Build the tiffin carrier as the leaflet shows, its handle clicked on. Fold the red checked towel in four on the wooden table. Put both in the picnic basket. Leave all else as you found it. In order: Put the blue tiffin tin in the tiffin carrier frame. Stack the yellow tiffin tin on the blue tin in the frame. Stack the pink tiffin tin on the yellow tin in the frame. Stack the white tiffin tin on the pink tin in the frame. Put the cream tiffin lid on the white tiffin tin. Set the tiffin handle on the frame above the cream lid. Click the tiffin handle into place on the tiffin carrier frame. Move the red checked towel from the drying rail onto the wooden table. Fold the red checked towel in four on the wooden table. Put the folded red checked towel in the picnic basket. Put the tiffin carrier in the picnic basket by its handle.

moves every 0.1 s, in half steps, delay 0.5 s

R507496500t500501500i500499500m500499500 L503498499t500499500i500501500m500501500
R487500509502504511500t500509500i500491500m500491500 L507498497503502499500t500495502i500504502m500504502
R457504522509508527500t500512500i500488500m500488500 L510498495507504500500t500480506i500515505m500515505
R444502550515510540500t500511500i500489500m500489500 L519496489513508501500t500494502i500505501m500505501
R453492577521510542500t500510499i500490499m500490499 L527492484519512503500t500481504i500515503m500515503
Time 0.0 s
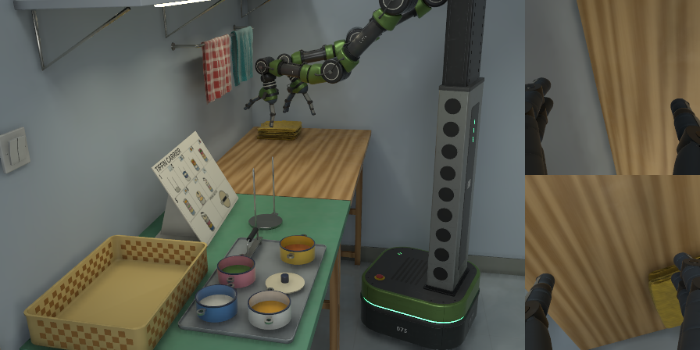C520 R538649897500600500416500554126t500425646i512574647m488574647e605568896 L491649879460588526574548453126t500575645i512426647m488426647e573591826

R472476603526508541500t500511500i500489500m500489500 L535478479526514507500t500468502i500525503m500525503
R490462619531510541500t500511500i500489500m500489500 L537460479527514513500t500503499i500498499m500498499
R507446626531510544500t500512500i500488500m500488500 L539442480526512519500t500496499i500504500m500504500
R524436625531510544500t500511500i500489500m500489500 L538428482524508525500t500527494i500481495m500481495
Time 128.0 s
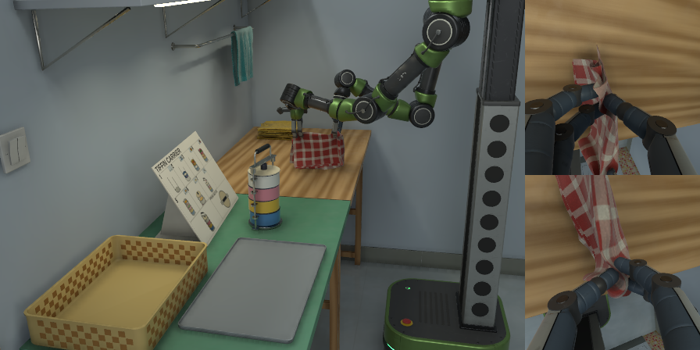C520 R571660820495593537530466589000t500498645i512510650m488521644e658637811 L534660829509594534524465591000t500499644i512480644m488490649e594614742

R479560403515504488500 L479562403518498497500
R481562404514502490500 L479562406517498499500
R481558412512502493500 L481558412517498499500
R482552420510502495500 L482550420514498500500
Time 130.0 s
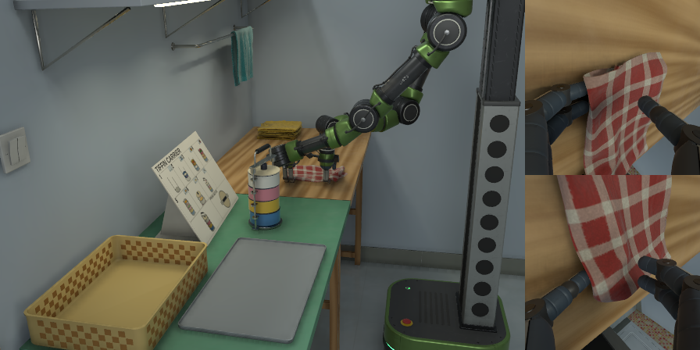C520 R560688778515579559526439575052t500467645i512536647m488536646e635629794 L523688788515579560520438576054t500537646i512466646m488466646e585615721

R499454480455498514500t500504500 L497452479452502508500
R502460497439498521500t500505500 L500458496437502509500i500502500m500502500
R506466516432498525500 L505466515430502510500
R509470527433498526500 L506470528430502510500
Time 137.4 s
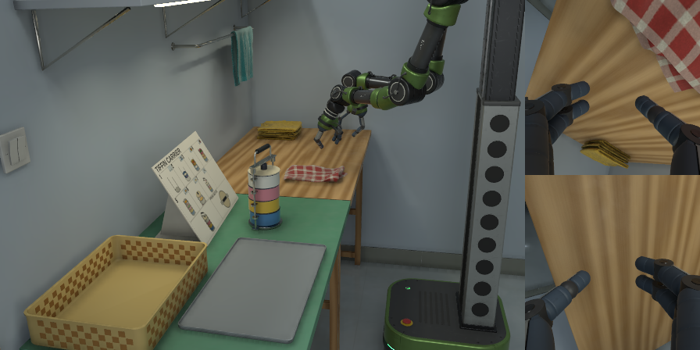C520 R591668867464593509410463524049t500467645i512533646m488533647e665604816 L567670822508592537405519474050t500534645i512467647m488467647e626597735

R501498498 L508504484488520507500
hold
hold
hold
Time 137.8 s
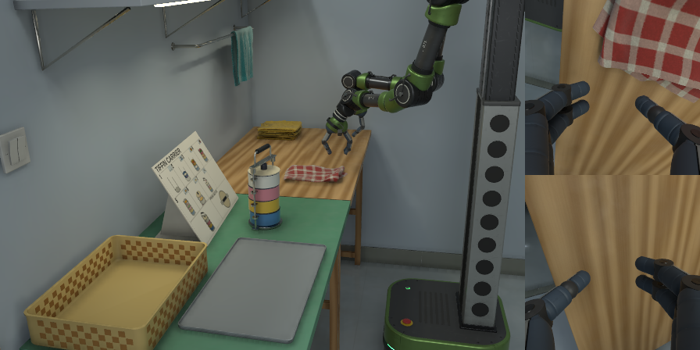C520 R591668867464593509410463524049t500467645i512533646m488533647e665604816 L574676814503600508401502514050t500534645i512467647m488467647e630599733

hold
hold
hold
hold
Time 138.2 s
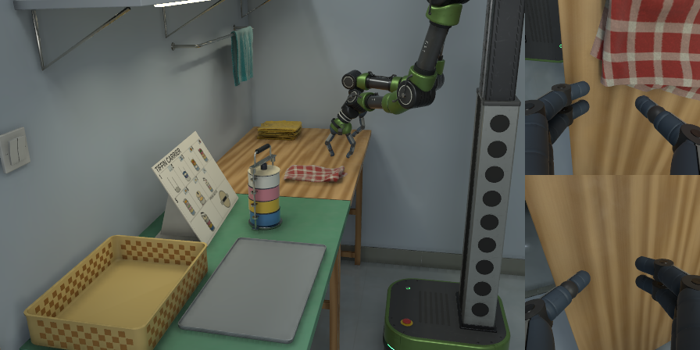C520 R591668867464593509410463524049t500467645i512533646m488533647e665604816 L575677811499600500403499526050t500534645i512467647m488467647e631599732

hold
L500516496t500498500i500502500m500502499
L500534493500498500500t500493499i500506499m500507499
L499550490498498499500t500498500i500502500m500503500
L499552490t500491499i500507499m500507499
L500550493t500502500i500499500m500499500
L502544494m500498500
L499536497t500504501
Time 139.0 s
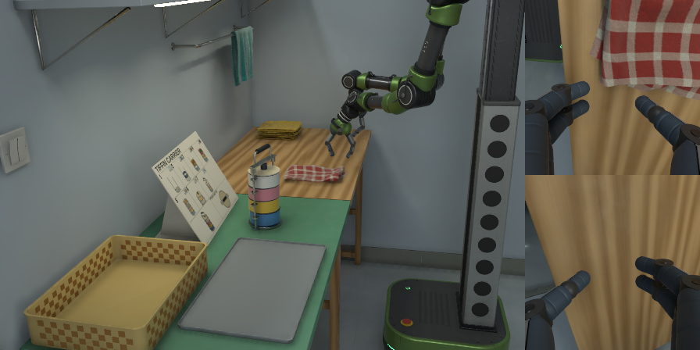C520 R591668867464593509410463524049t500467645i512533646m488533647e665604816 L575678811500600500403499526048t500533645i512468647m488468647e630599732

L502532497
L501520498
L501510498
L502504497
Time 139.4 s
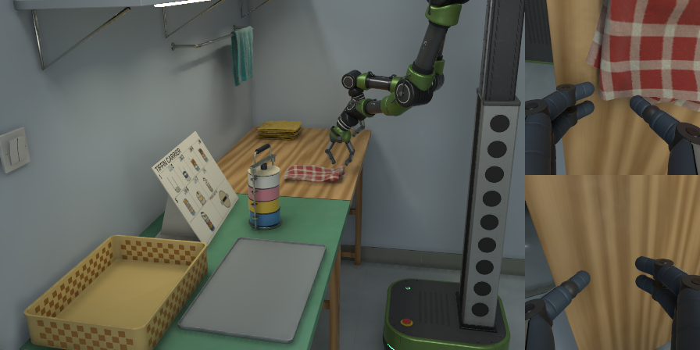C520 R591668867464593509410463524049t500467645i512533646m488533647e665604816 L575687810500600499403500525039t500528645i512472646m488472646e629598735

Lt500496500i500503500m500504500
Lt500495500i500504500m500505500
Li500504500
Lt500495500i500504500m500505500
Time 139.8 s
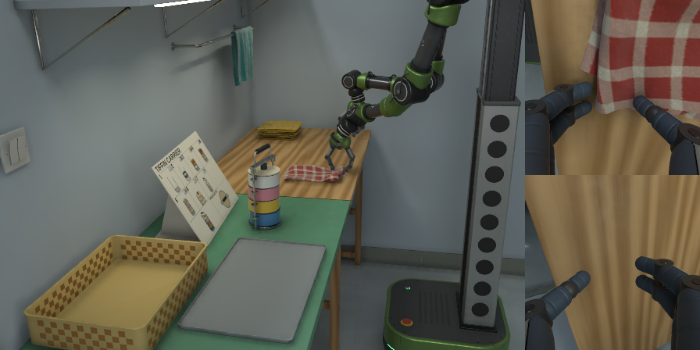C520 R591668867464593509410463524049t500467645i512533646m488533647e665604816 L575692810500600500403500525044t500531645i512470646m488470646e628597737

L505504496i500504500m500505500
Lt500496500i500504500
Lt500496500i500504500m500505500
Lt500496500i500504500m500505500
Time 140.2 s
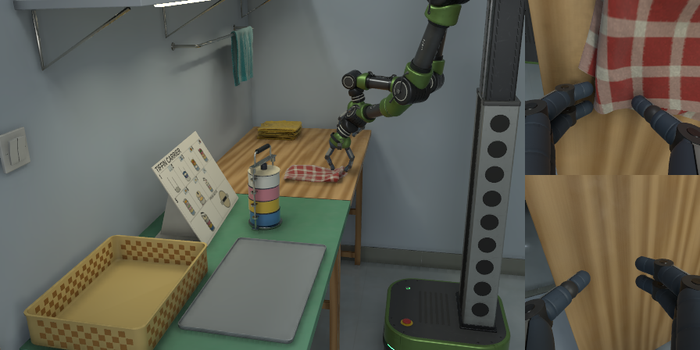C520 R591668867464593509410463524049t500467645i512533646m488533647e665604816 L574692810499600500403499525039t500529645i512472646m488473646e628597737

Lt500496500i500504500
Lt500496500i500504500m500505500
Lt500496500i500504500m500505500
Lt500496500i500504500
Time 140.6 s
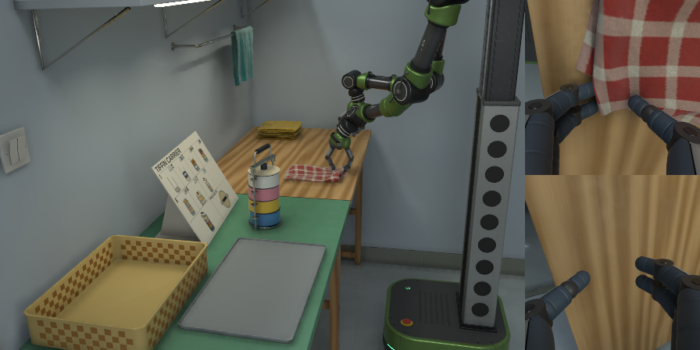C520 R591668867464593509410463524049t500467645i512533646m488533647e665604816 L575692810499600500403499525031t500525645i512477646m488478646e628597737

Lt500496500i500504500m500505500
Lt500496500i500504500m500505500
Li500504500m500505500
Lt500496500i500504500m500505500
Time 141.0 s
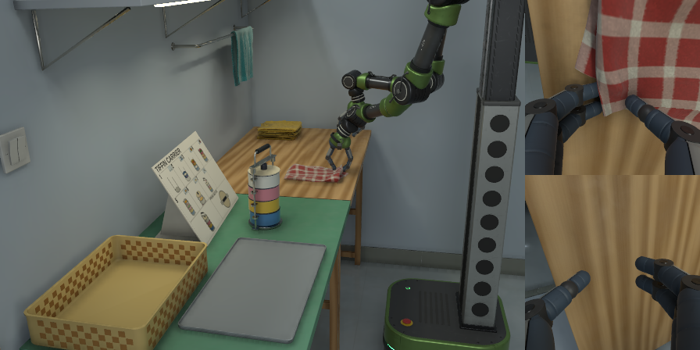C520 R591668867464593509410463524049t500467645i512533646m488533647e665604816 L575692810499600500403499525024t500522645i512480646m488483646e628597737

Li500504500m500505500
Lt500497501i500504500m500505500
Lt500497501i500504500m500505500
Lt500496501i500504500m500505500
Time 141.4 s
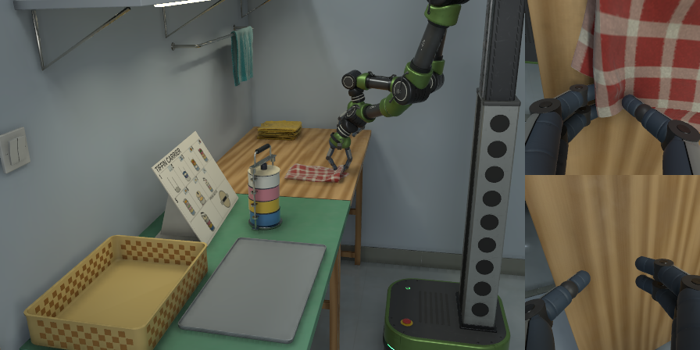C520 R591668867464593509410463524049t500467645i512533646m488533647e665604816 L575692810499600500403499525015t500519645i512485646m488488647e628597737

Lt500495500i500505500m500505500
Lt500501500i500505500
L504506493t500501500i500506500
Li500506500
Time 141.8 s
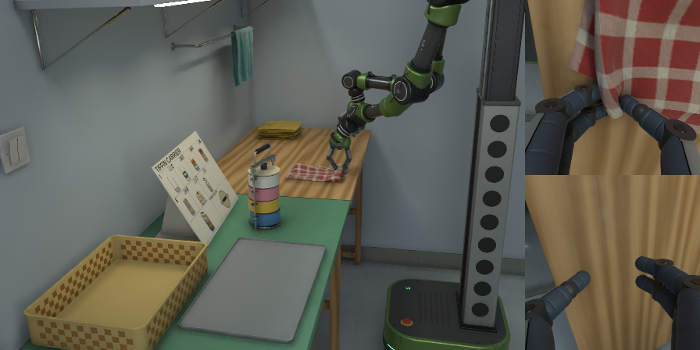C520 R591668867464593509410463524049t500467645i512533646m488533647e665604816 L575692810499600500403499525007t500515645i512489646m488494647e628597737

Li500504499
Lt500493498i500506497m500507497
Lt500486494i500510494m500512494
Lt500482492i500513493m500515492
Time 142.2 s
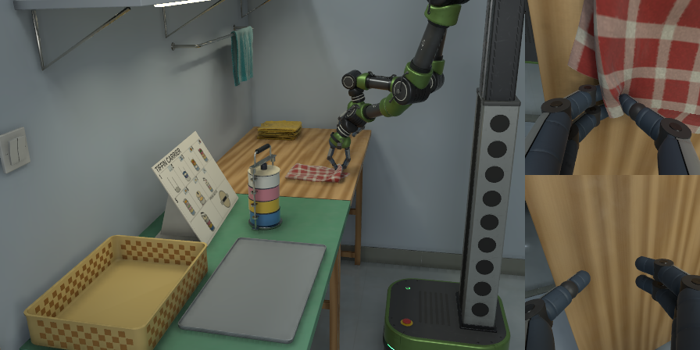C520 R591668867464593509410463524049t500467645i512533646m488533647e665604816 L575691810499600500403499525002t500514646i512493647m488497648e628597737

hold
hold
hold
hold
hold
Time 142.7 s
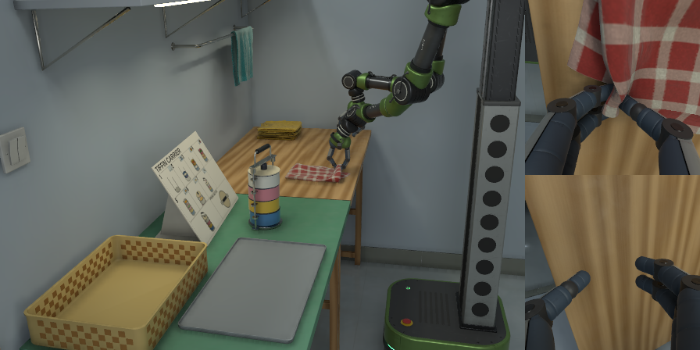C520 R591668867464593509410463524049t500467645i512533646m488533647e665604816 L575692810500600500403500525000t500513645i512497646m488499647e628597737

hold
L503502495
L502488494
L501472491500498500500
L498456489500490500500
L496444483500480500500
L493434474500462500500
L490428467500450500500
L491438470500452500500
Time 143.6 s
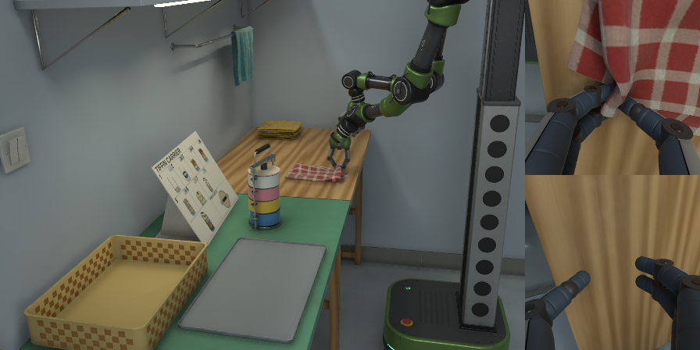C520 R591668867464593509410463524049t500467645i512533646m488533647e665604816 L575691810500600500403500525000t500513645i512497646m488499647e628597737

L492454479500464500500
L497474486498480499500
hold
hold
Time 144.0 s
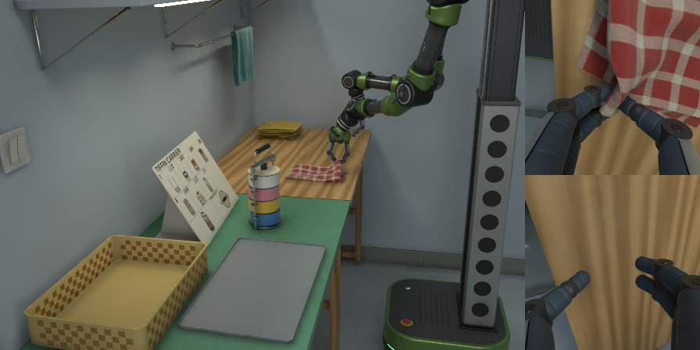C520 R591668867464593509410463524049t500467645i512533646m488533647e665604816 L574681807500600500401500511000t500512645i512498646m488499647e630599732

L501498498
hold
hold
L498492492502490501500
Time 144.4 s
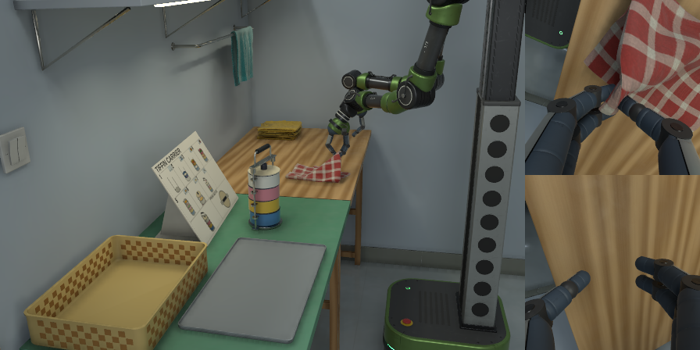C520 R591668867464593509410463524049t500467645i512533646m488533647e665604816 L572674804500600500400500491000t500512645i512498646m488499647e630599731

R500498496 L495486482502480504500
R498498492 L487472465505460508500
R499498487502500501500 L481462452506442509500
R499500480 L477452440508424510500
R497500475 L474448433510414511500
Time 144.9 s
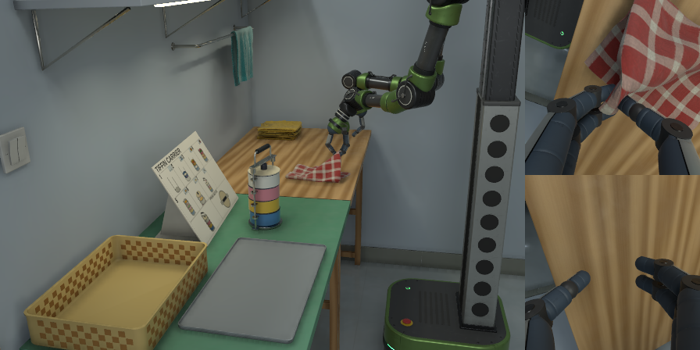C520 R591668867464593509410463524049t500467645i512533646m488533647e665604816 L572674804500600500401500489000t500512645i512498646m488499647e630599731

R494498468 L473452428513410513500
R495498463 L471462427515410514500
R493498455 L471472427518410516500
R492500445 L473482428520410517500
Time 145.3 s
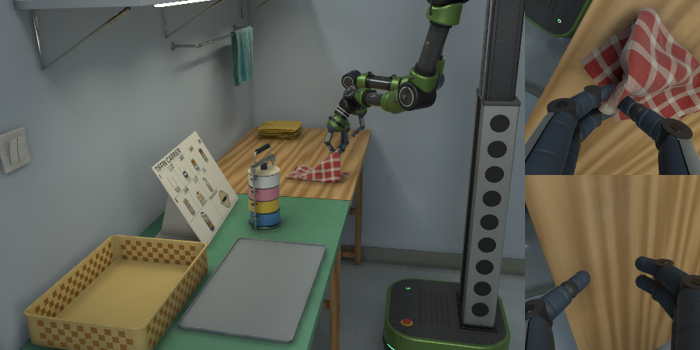C520 R590668865464593509410463524049t500467645i512533646m488533647e666604816 L569668797495600503408497461000t500512645i512498646m488499647e631600728

R489500436500500500500 L475488427522410517500
R490502427 L476494426525412516500
R488502419498502499500 L478500424527412513500
R486506410498504499500 L479508422528412511500
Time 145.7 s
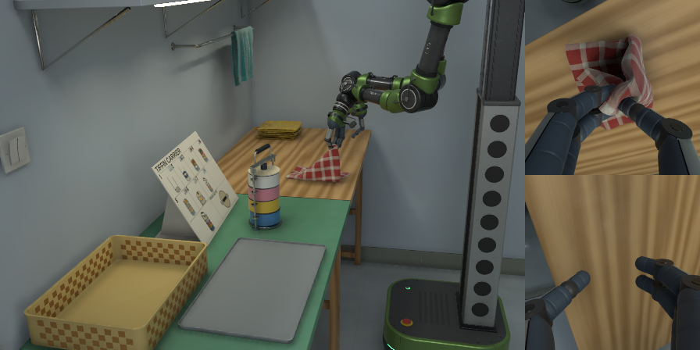C520 R589668860464593510410462524049t500467645i512533646m488533647e668604814 L564661785485599507441497419000t500512645i512498646m488499647e631601724

R482506403498504499500 L479514422532414509500
R480510397497504498500 L481520422533414507500
R479514392497506498500 L483524423536414504500
R480518387495506497500 L485528424535414501500
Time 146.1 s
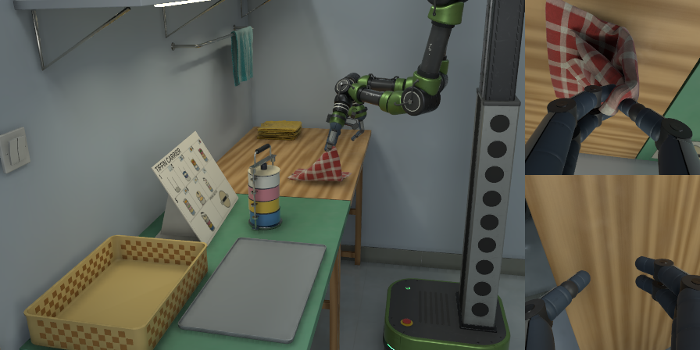C520 R587668848464593510410463524049t500467645i512533646m488533647e670605812 L559660773471595510490507401000t500512645i512498646m488499647e632603719

R479524384495506497500 L484532425537414498500
R477526383494506494500 L484534428537416495500
R479530389494506494500 L484534435536420492500
R482528398494506494500 L488534445531428492500
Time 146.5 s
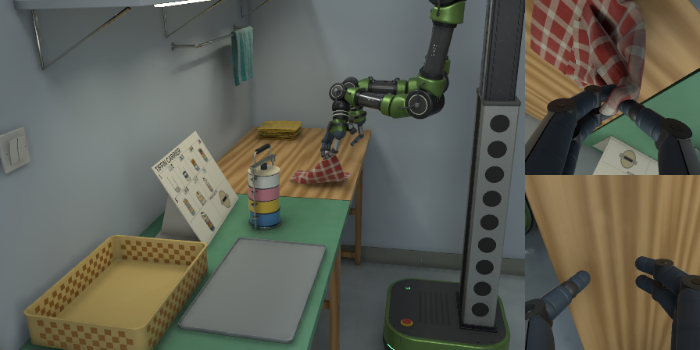C520 R583670831466593510411464527049t500467645i512533646m488533647e671605811 L555663760462592511539526412000t500512644i512498646m488499647e635604713

R486522422494504494500 L492526457525444495500
R492514445 L495518471517462496500
R497508472 L498508485510480499500
hold
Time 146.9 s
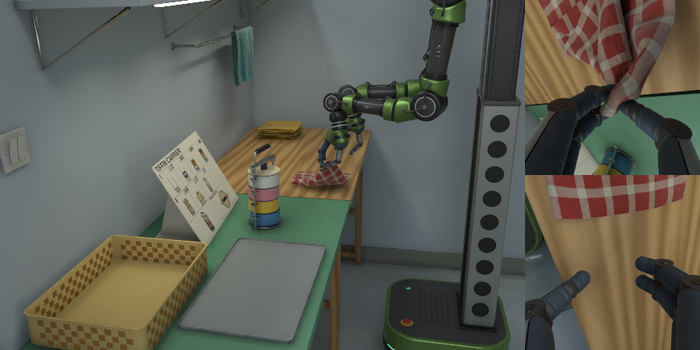C520 R579675812469595509411468531049t500467645i512533646m488533647e666604811 L552669748459591511576540448000t500512644i512498646m488499647e637604709

hold
L503498499500498500500
hold
R500498500
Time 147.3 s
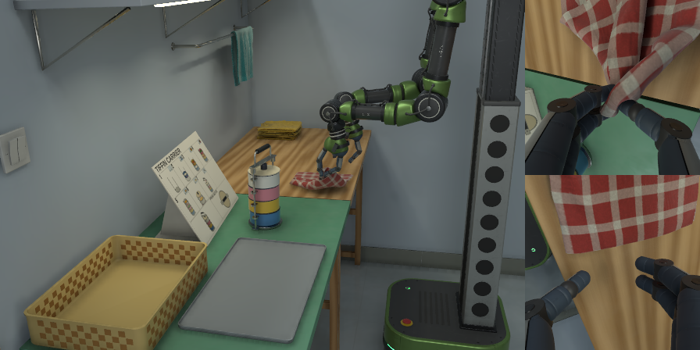C520 R577678801472596508410471534049t500467645i512533646m488533647e662604810 L550673742459591511587542476000t500512644i512498646m488499647e637604707

hold
hold
L502498501
L502500504
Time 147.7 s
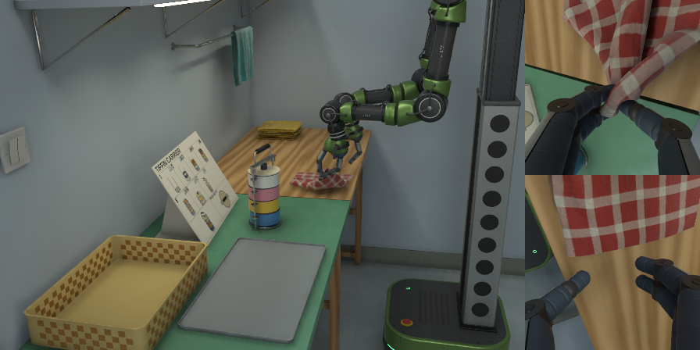C520 R577678800472596508410471534049t500467645i512533646m488533647e662604810 L550673741459590511588543478000t500512644i512498646m488499647e637604707

hold
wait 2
L501498498
hold
R509504494502500504500
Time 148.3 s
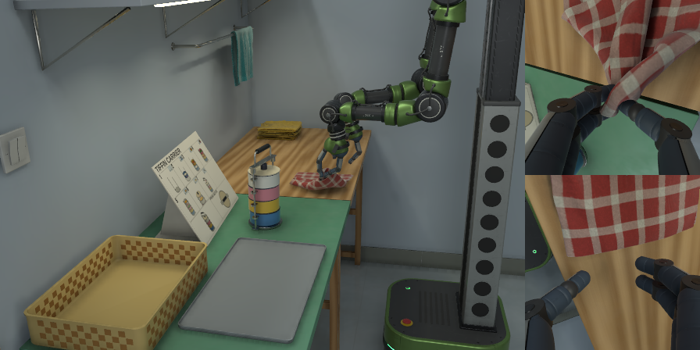C520 R577678800472596508410471534049t500467645i512533646m488533647e662604810 L550673742459590511588543478000t500512644i512498646m488499647e637604707

R518510483504498512500
R531522470509494520500 L503498499500502500500
R542530460510492528500
R548534455513490532500
R552536452513490535500
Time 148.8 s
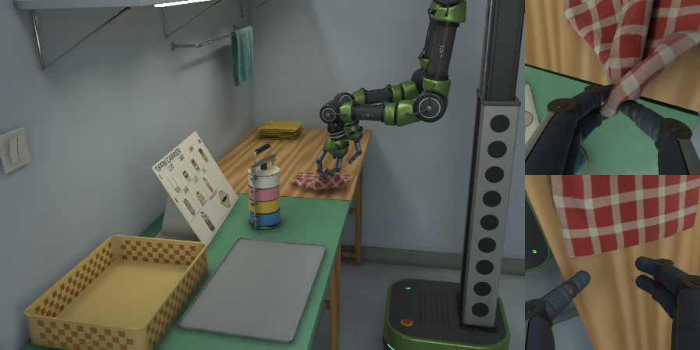C520 R577678800471596508411470534049t500467645i512533646m488533647e662604810 L550673742459590511588543478000t500512644i512498646m488499647e637604707

R543538459511490531500 L503498499
R530540472508494521500
R517542485502496511500
R506542494 L503498499
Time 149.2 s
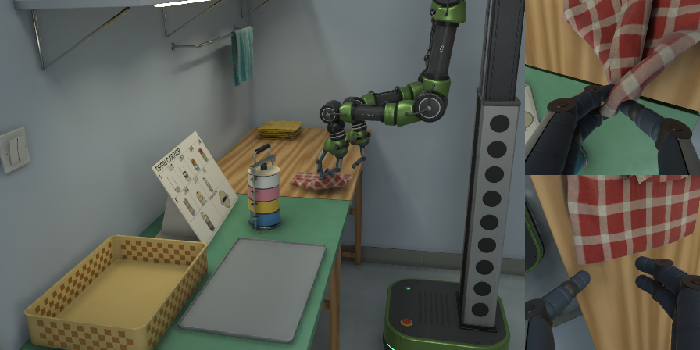C520 R581682795461591512414459529049t500467645i512533646m488533647e669604810 L550673741459590511588543477000t500512644i512498646m488499647e637604707

R504542498 L503498499501500498500
R500538500
R506530499 L508500498
R514518497 L512502496
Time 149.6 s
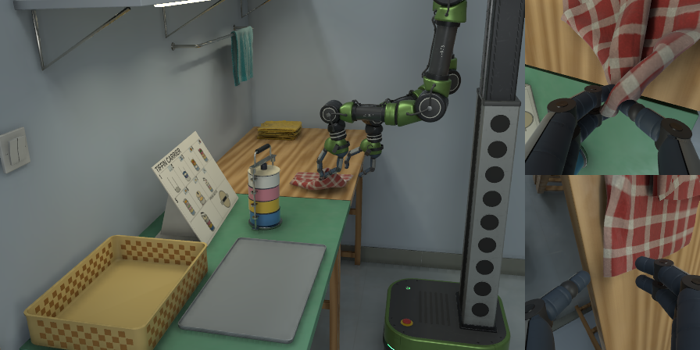C520 R588688789446583515420444522049t500467645i512533646m488533647e680604814 L550673741459590511587543477000t500512644i512498646m488499647e637604707

R525508495 L519504496
R530502493m500500499 L522506495
R533500493 L522506495
R531498492m500498499 L522506495
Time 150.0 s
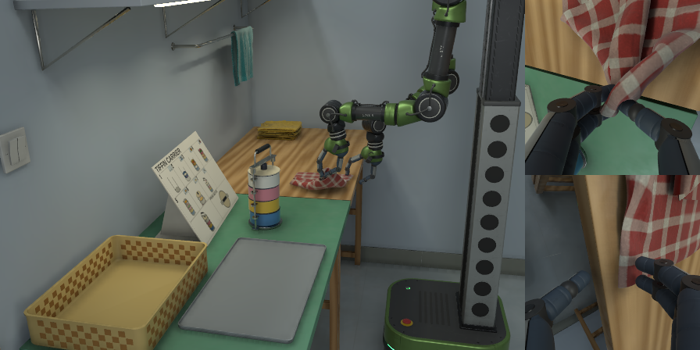C520 R588695788445582515421443521049t500467645i512533646m488533647e678604813 L551673741460591511588542477000t500512644i512498646m488499647e637604707

R530500493 L522506495
R529500492m500498500 L522506495
R523500493 L518506495
hold
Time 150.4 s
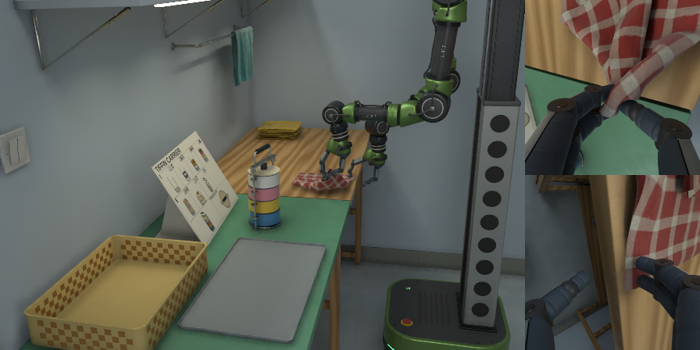C520 R592697787445582515421443521050t500467645i512533646m488534647e680604814 L554674740460591511588542477000t500512644i512498646m488499647e640604706

Rm500498500 L506500499
hold
hold
R500498500502500501500t500504500i500495500m500495500
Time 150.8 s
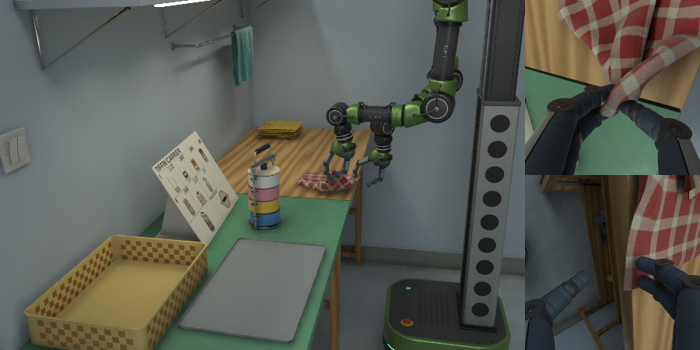C520 R596697786445582515421443521050t500467645i512533646m488534646e683604816 L557675740460591511588542477000t500512644i512498646m488499647e642605705

R499496502
R499496502t500504500m500495500
R496496502500498500500t500504500i500495500m500495500
R496494502t500504500i500495500m500495500
R494494501t500504500m500495500
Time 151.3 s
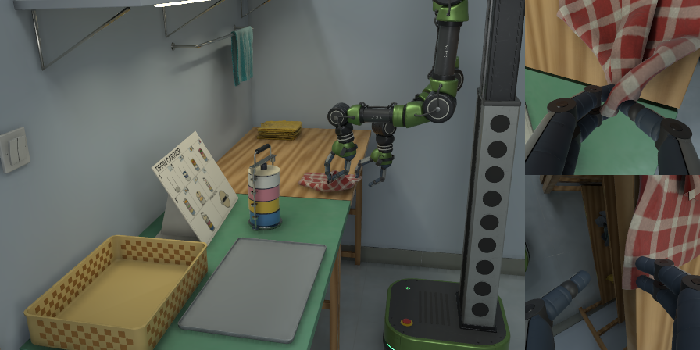C520 R597697786445582515421443521049t500467645i512533646m488533646e683604816 L557675740460591511588542477000t500512644i512498646m488499647e643605705

R494494501t500504500i500495500m500495500
R494494501t500504500i500495500m500495500
R494494501t500504500m500495500
R496494502t500504500i500495500m500495500
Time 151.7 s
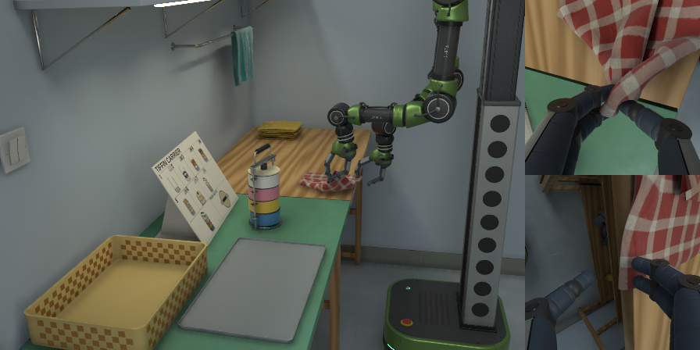C520 R597696786444582515421443521040t500472645i512528646m488529647e683604816 L557675740460591511588542477000t500512644i512498646m488499647e643605705

R494494501t500504500i500495500m500495500
Rt500504500m500495500
R494494501t500504500i500495500m500495500
Rt500504500i500495500m500495500
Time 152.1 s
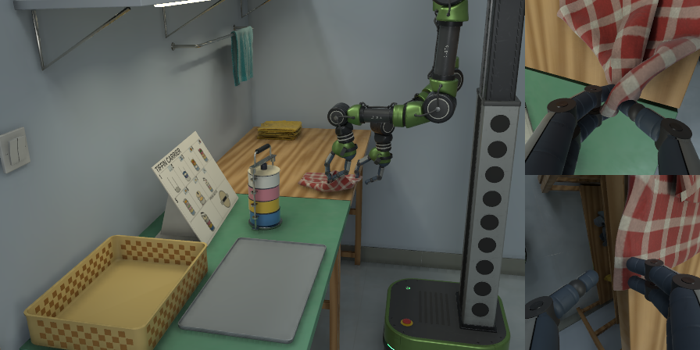C520 R595695787445582515421443520029t500477645i512522646m488523647e683604816 L557675740460591511588542477000t500512644i512498646m488499647e643605705

R496494502t500504500i500495500m500495500
R497494501t500504500i500495500m500495500
R497494501t500504500i500495500m500494500
R497494501t500504500i500495500m500494500
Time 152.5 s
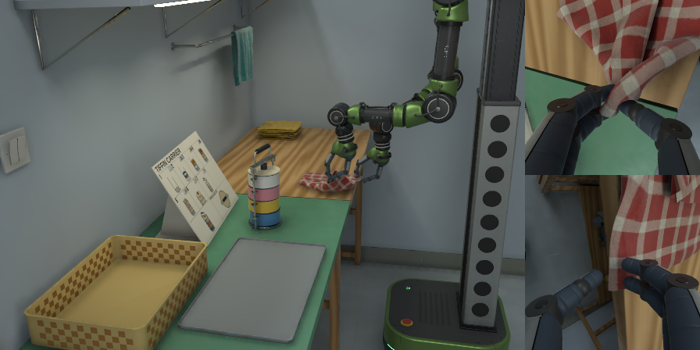C520 R594695787445582515421443520019t500482645i512517646m488518647e683604816 L557675740460591511588542477000t500512644i512498646m488499647e643605705

R497496501t500504500i500495500m500494500
R497496501t500504501i500495500m500494500
Rt500504500i500494499m500494499
Rt500505500i500494500m500493499
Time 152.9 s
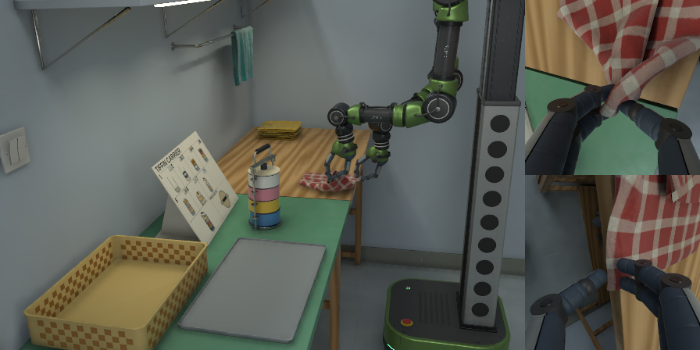C520 R593694787445582515421443520009t500486645i512512647m488513647e682604815 L557675740460591511588542477000t500512644i512498646m488499647e644605705

Rt500507499i500494499m500492499
Rt500502499i500493499
Rt500506497i500494497m500493497
Rt500513494i500489495m500488494
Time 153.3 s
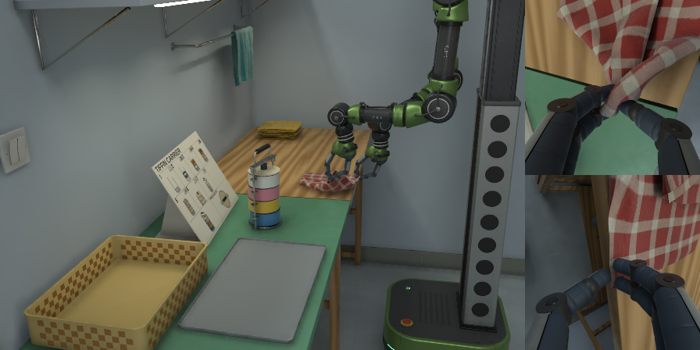C520 R593693787445582515421443520001t500490646i512508647m488508648e682604815 L557675740460591511588542477000t500512644i512498646m488499647e643605705

Rt500520491i500485493m500484492
Rt500520490i500484492m500482491
hold
hold
hold
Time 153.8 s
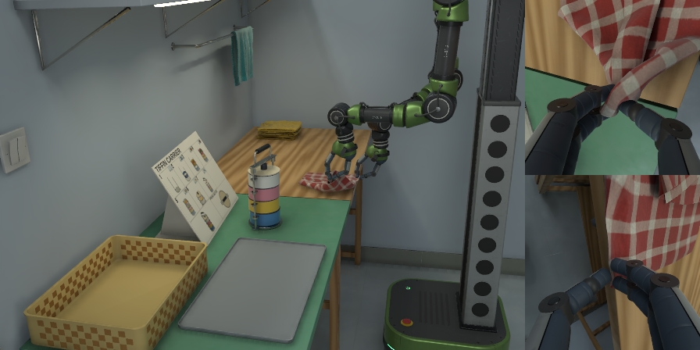C520 R593693787444582515421442520000t500491646i512506647m488506648e682604815 L557675740460591511588542477000t500512644i512498646m488499647e643605705

R504500500
R504490500 L502492501499500502500
R503476499 L502486501500500504500
R502464501i500485493m500484492 L501478503501500506500
R502458501 L499474502500500507500
R497456505501500503500 L497472505500500507500
R489454510 L494470506502500508500
R474444522501500506500 L489466510502498511500
R458432535502500508500 L484458514505498515500
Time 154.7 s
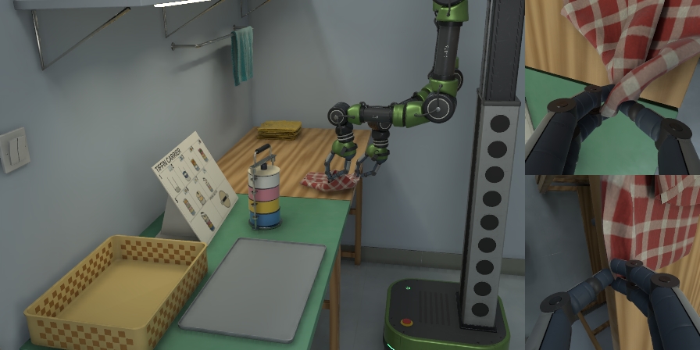C520 R593691787445582515421443520000t500493645i512505647m488505647e683604816 L557674740458590511587543477000t500512644i512498646m488499647e644605704

R444418547504502512500 L478448519504500519500
R436410556503502514500 L474440522506500520500
R432404558505500515500 L470434524505500522500
R431402560505500515500 L469432526507500523500
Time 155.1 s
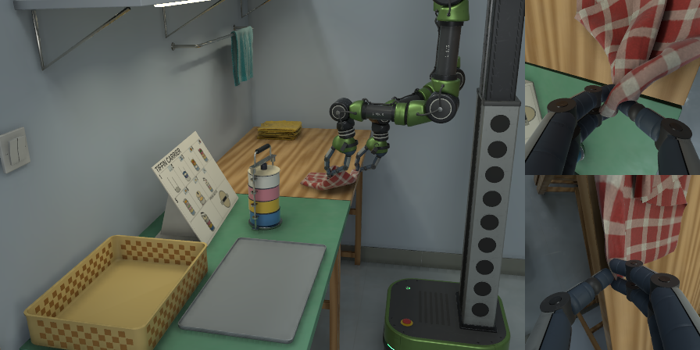C520 R592683788444581515421442520000t500493645i512505647m488505647e685604816 L556669740455588512585547477000t500512644i512498646m488499647e646605704

R429402559505500515500 L467432526505500525500
R429404559505502515500 L463432528507500523500
R425406559504500517500 L457430530507500523500
R421406556505500518500 L451426533505500522500
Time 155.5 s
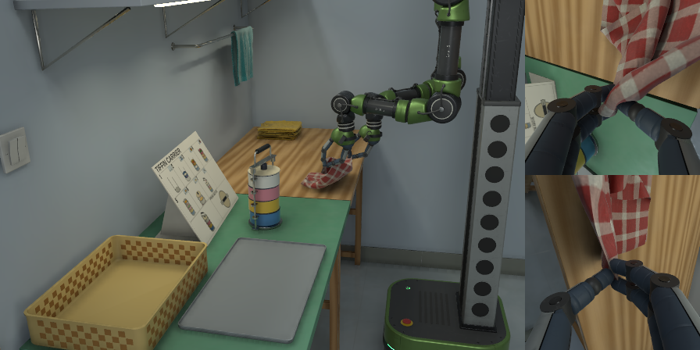C520 R583672795440578516424438520000t500493645i512505647m488505647e685604815 L553662743447584514581555479000t500512644i512498646m488499647e647605703

R418410554505500518500 L441424536506500520500
R416412553505502518500 L432422540504500519500
R414414552504502517500 L426422541505500518500
R413412551504500517500 L424422541504500519500
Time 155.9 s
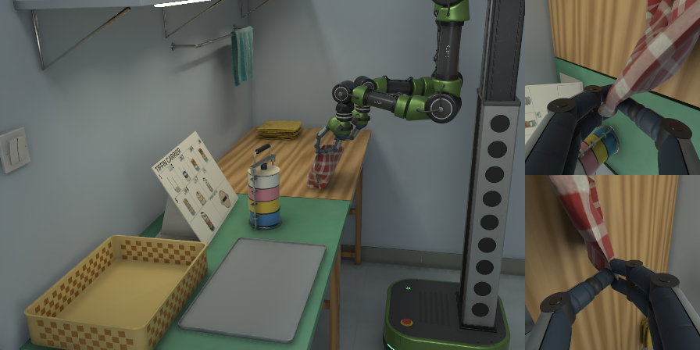C520 R571655805433572517430431518000t500493645i512505647m488505647e681604812 L547650748436575516573566481000t500512644i512498646m488499647e646605703

R413412551506500516500 L424420541504500519500
R414414552506500516500 L424420541505500518500
R413416551505500515500 L421420542504500517500
R409418549505500515500 L418424540505500515500
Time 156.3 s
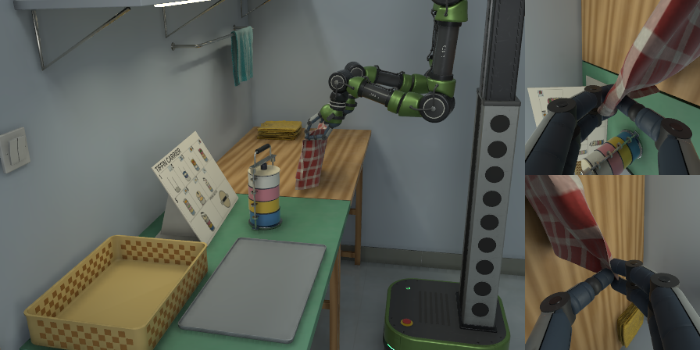C520 R555638816426564519438423516000t500493645i512505647m488505647e669604811 L535636755427565519563576484000t500512644i512498646m488499647e638604708

R407426545503500514500 L416430539503502514500
R409436539 L415440533
R407446533501502506500 L410448530501500506500
R406450528 L407454526
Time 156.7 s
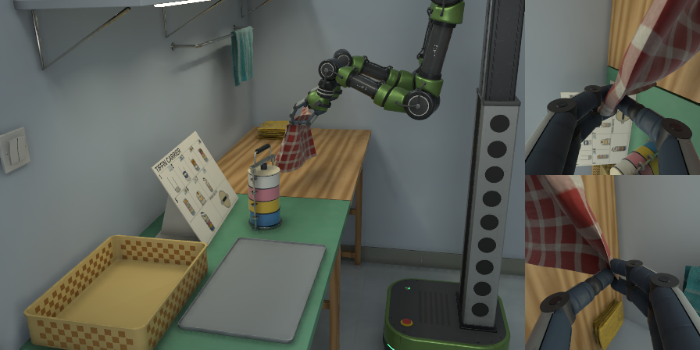C520 R539623825420557521445417514000t500493645i512505647m488504647e655603812 L521622762420557520555582486000t500512644i512498646m488499647e627602714

R406456525 L406456525501500503500
R404458524 L404458524
R404460524 L404458524
R407460523 L405460522
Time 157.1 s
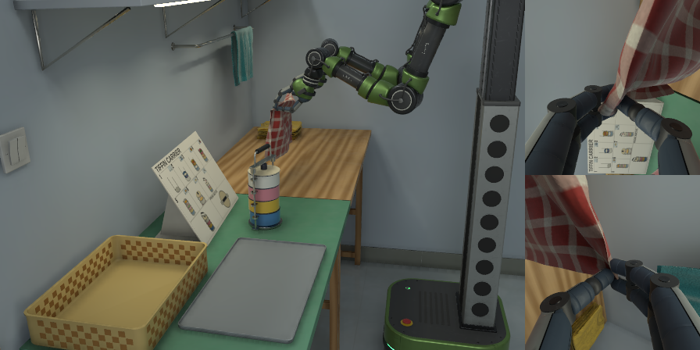C520 R525612832417551521451414513000t500493645i512505647m488504647e643600814 L508612768417551522549586487000t500512644i512498646m488499647e617599720

R420464520 L420466520
R440472516 L440472516
R466482509 L467482507
hold
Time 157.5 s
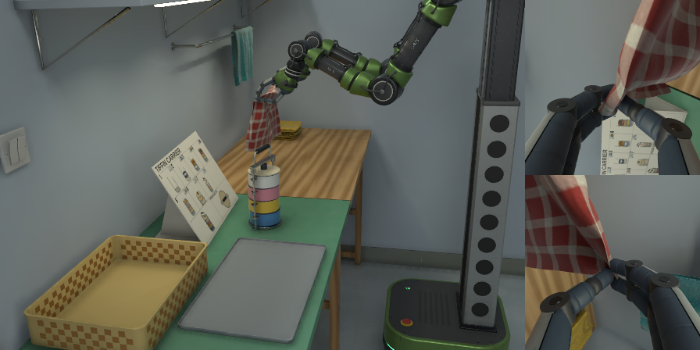C520 R506604838416550522451414513000t500493645i512505647m488504647e623590817 L489604774416550522548587487000t500512644i512498646m488499647e599589728

hold
hold
L503498499
hold
